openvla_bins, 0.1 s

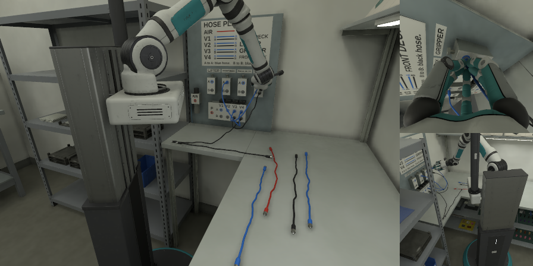R 342 -284 1237, 21 -7 98, -58 79 18, 9, tips 0 -13 147, 13 -5 147, 9 9 147, -7 10 146, -12 -4 146. Base. Camera 530, -2 -93 -37

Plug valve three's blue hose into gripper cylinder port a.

127 129 127 128 128 128 0 128 128 128 128 128 128 128 128 128 128 128 128 128 128 128 128 128 128
